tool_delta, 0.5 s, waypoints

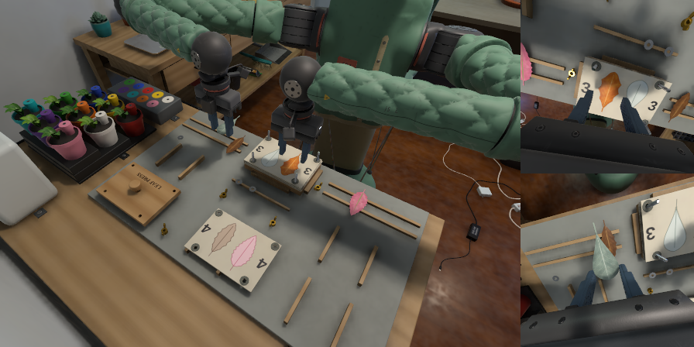R -106 495 599, 0 100 0, 83 0 -56, 42. L 83 507 512, 1 100 -1, -86 1 51, 50. Camera 598, 0 75 66, 100 0 0

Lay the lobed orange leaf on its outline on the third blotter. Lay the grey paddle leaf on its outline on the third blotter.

R502543500500500500499 L559484482506496422503
